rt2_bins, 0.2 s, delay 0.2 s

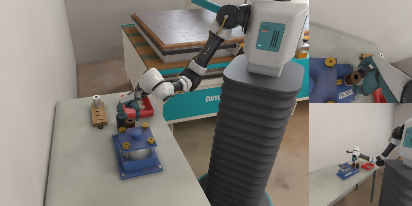R 418 -452 132, 0 0 -100, 18 -98 0, 55, tips 15 12 124, 24 82 126, 6 82 126, -10 40 66, -21 39 59. Base. Camera 1114 103 754, -72 -44 -53, -52 86 -1

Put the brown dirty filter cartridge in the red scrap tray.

0 127 127 119 128 128 128 132 128 128 128 128 127 128 128 128 128 128 128 128 128 128 129 128 128 128
